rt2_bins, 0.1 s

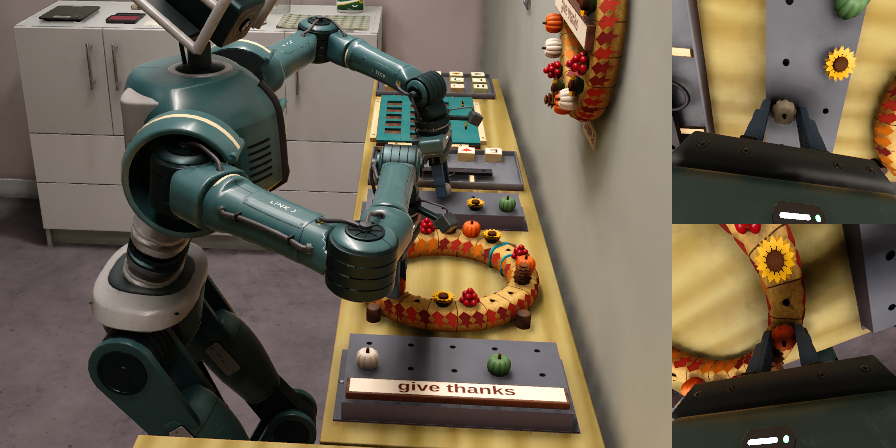R 351 -98 56, 0 0 -100, -25 -97 0, 30. L 438 327 51, 21 -3 -98, -17 -99 0, 37. Base. Camera 359 -1385 769, -7 90 -43, 100 8 0

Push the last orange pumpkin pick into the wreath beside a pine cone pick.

0 128 128 128 128 128 128 152 128 128 128 128 128 128 251 128 128 128
